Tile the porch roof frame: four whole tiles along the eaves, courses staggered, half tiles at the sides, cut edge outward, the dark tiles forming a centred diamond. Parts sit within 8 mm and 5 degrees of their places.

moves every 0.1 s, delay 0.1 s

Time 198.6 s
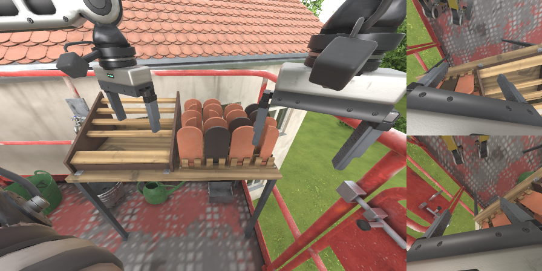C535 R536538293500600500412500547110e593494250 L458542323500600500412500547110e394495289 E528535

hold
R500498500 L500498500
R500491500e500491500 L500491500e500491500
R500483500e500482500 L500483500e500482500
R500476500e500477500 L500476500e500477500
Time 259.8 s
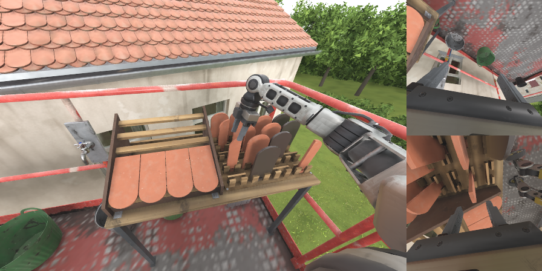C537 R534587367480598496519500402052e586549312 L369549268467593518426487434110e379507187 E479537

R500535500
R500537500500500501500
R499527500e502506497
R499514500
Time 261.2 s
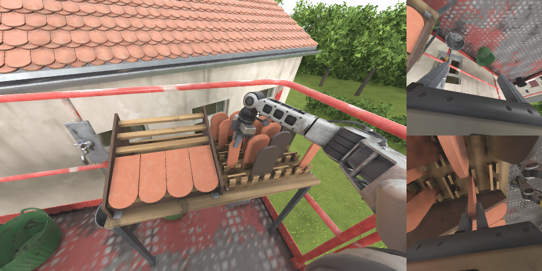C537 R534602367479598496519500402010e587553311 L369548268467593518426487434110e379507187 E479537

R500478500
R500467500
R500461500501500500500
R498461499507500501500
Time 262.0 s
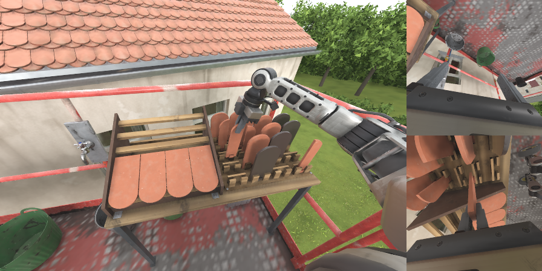C537 R532579365476596512518517403010e593546309 L369548268467593518426487434110e379507187 E479537

R487480493517501503500
R487484493517501503500
R485487494518500503500
R484491494518500503500
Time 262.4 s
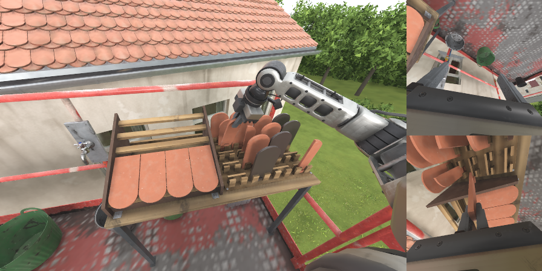C537 R527570362473589537515542410010e598545304 L369548268467593518426487434110e379507187 E479537

R483494495517500503500
R483498495517500503500
R483500496517500503500
R483504496517500503500
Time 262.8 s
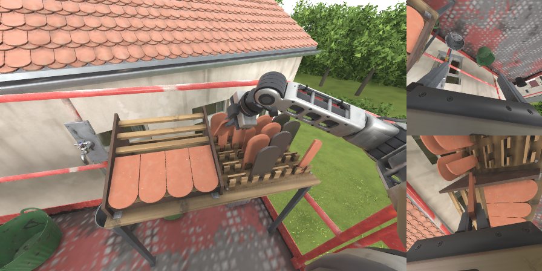C537 R520567360470575559512564424010e601546302 L369548268467593518426487434110e379507187 E479537

R482506496518499503500
R483509496518499503500
R483511497518499503500
R484514497518499503500e495520496
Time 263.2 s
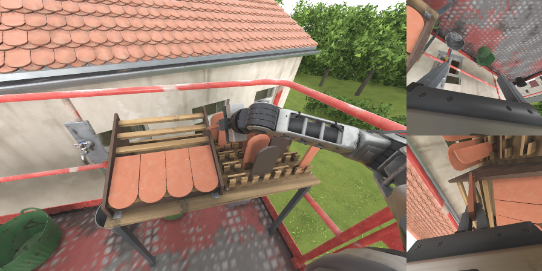C537 R513570359467556576509582444010e600552301 L369548268467593518426487434110e379507187 E479537

R485517496518499503500e493522495
R486520496518499503500e492525493
R487522496518499503500
R489524496518499503500
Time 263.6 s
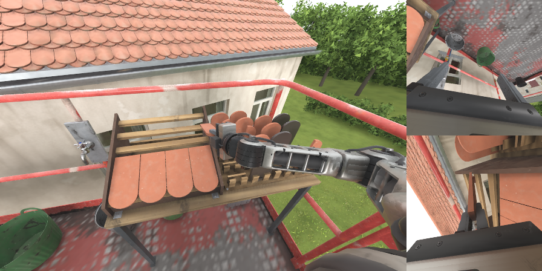C537 R506578357464533587506594467010e597562298 L369548268467593518426487434110e379507187 E479537

R492527495517499503500
R495529494515499503500
R498528493514499503500
R500525493511499502500
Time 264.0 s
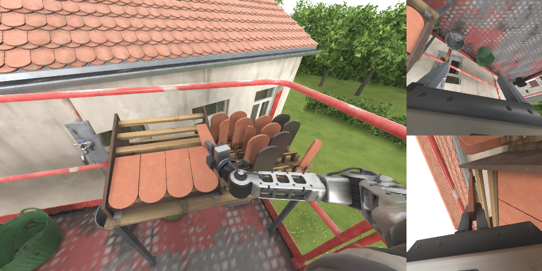C537 R502590355461509592501600490010e594574292 L369549268467593518426487435110e379507187 E479537

R501521494509500501500
R501511497
hold
R500498500
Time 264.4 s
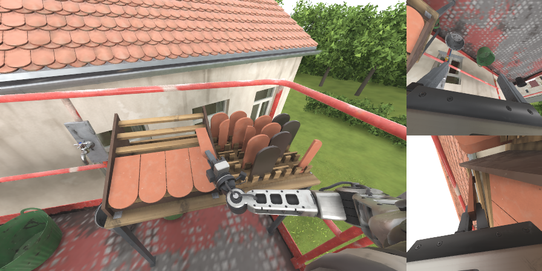C537 R502600353460498592499600502010e591580288 L369549268467593518426487434110e379507187 E479537

hold
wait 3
R500498500
hold
hold
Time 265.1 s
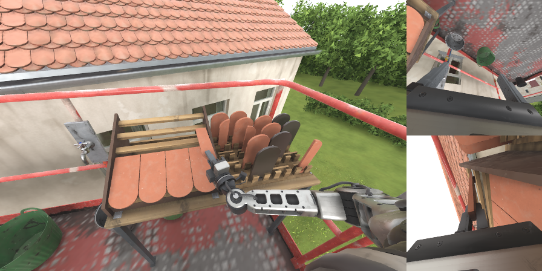C537 R502599353461498592500600502010e591580288 L369549268467593518426487434110e379507187 E479537

hold
R503507504501500501500
R505515507
R504518506e496502501
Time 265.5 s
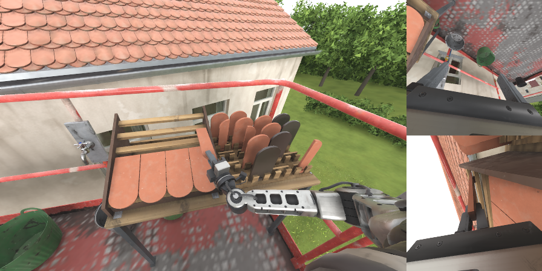C537 R503601354461497592499600503010e591580288 L369549268467593518426487434110e379507187 E479537

R501515503
R501511501
R503509499501500500540
R503504499501500500540
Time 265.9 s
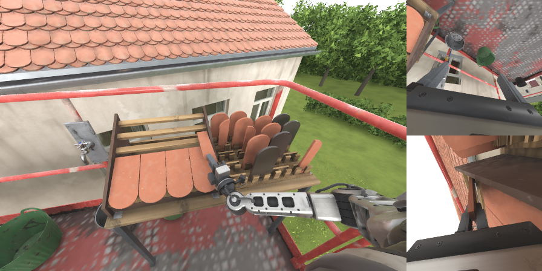C537 R504608355461497592499600503010e590581288 L369549268467593518426487434110e379507187 E479537

R501500499501500500540
R500500500500500500510
R500501500
hold
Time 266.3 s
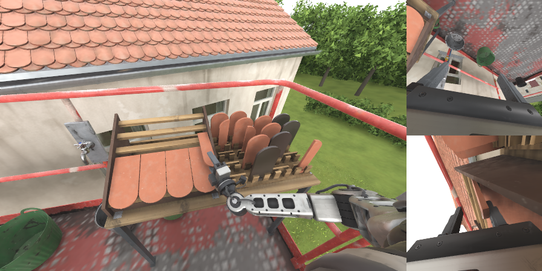C537 R504608355461496592499600503053e590581288 L369549268467593518426487434110e379507187 E479537

hold
hold
R500507499493500498500
R500514496485500496500
R502516489482500496500
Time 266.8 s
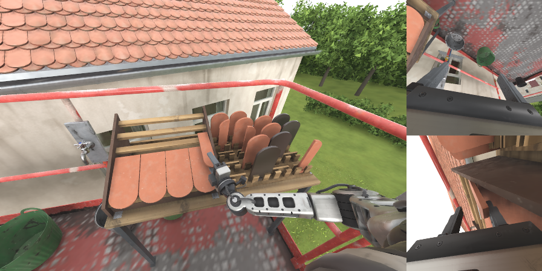C537 R504610355461503592501600496053e590581288 L369549268467593518426487434110e379507187 E479537

R503515482482500496500
R504515477481499496500
R505512476482500496500
R506503485484501496500
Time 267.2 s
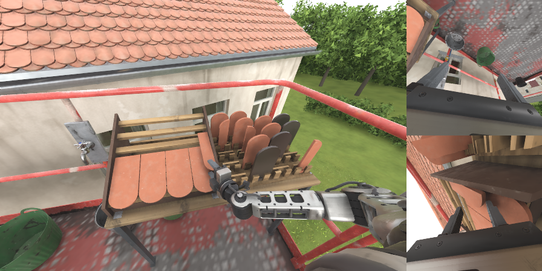C537 R506617347461530587506595470052e594578287 L369549268467593518426487434110e379507187 E479537

R507494496486501495500
R510486507486501494500
R514482513484502493500
R517479517484502493500
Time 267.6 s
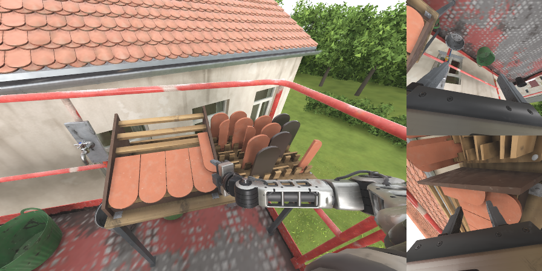C537 R509613346466551579513586450052e597572290 L369549268467593518426487434110e379507187 E479537

R520479519484502493500
R524478522484502493500
R528478523483502493500
R531478523483502493500
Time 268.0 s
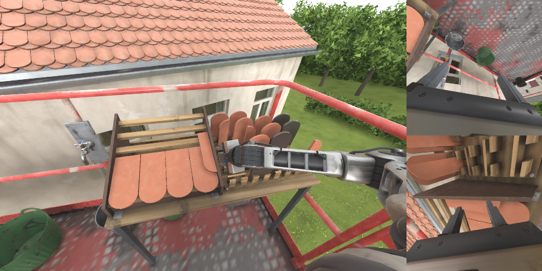C537 R519604355475571565519570431052e601559296 L369549268467593518426487434110e379507187 E479537

R533477523483503493500
R537478522483503493500
R539480521483502494500
R542482519483502495500
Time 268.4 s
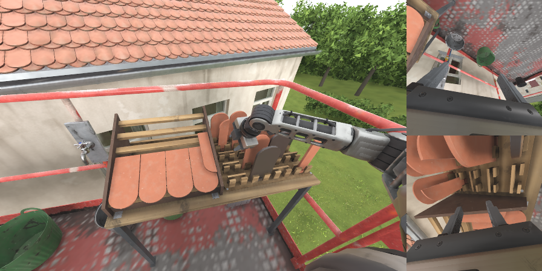C537 R532595364484586549522552417052e602549299 L369549268467593518426487434110e379507187 E479537

R542484517483502495500
R542486513483503495500
R541489510483503495500
R536493507484502495500
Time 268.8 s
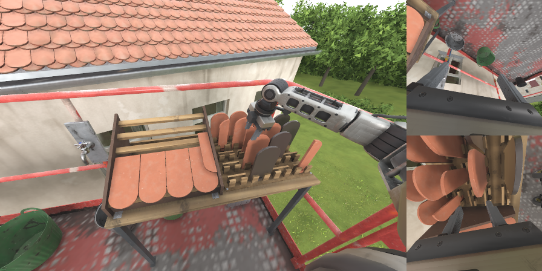C537 R552587371493597523521524405052e601545302 L369549268467593518426487434110e379507187 E479537

R529497505485501495500
R520501502488501496500
R511503500491502497500
R505503499495501498500
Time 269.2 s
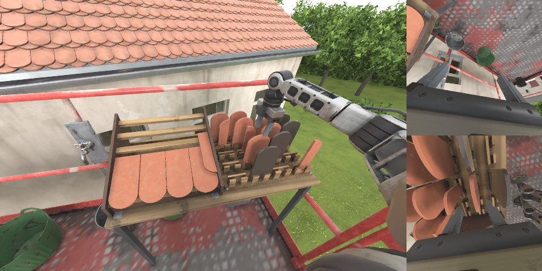C537 R563586373498600503521503402052e596544307 L369549268467593518426487434110e379507187 E479537

hold
hold
hold
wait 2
R500501500e502496499
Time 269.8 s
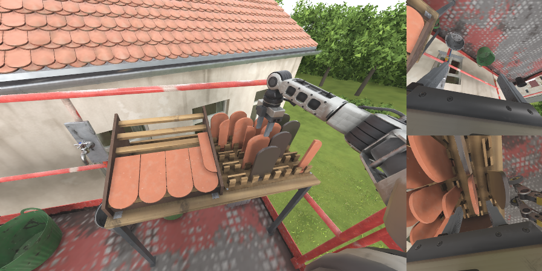C537 R564587373499600500520500402052e594544308 L369549268467593518426487434110e379507187 E479537

hold
hold
hold
R500518500
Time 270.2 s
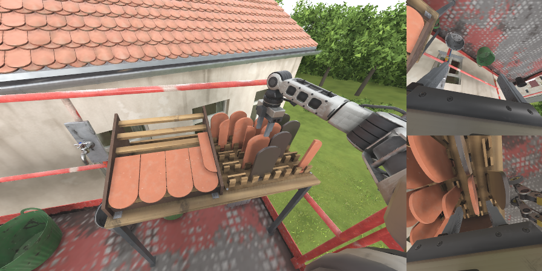C537 R564587373499600500520500402052e595543308 L369549268467593518426487434110e379507187 E479537

R500535500500501499500
R500536500
R500526500
R500514500
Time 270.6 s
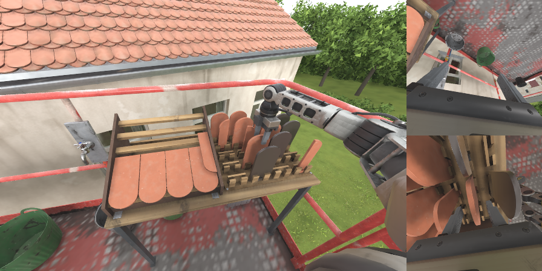C537 R564599373500600500519500402052e594546307 L369549268467593518426486434110e379507187 E479537

hold
hold
R500499500500500500460
R500499500500500500460
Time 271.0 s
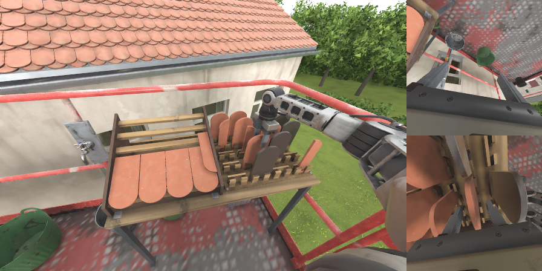C537 R564601373500600500519500402052e594548307 L369549268467593518426487434110e379507187 E479537

R500500500500500500462
hold
R500500500
hold
R500498500
R500489500
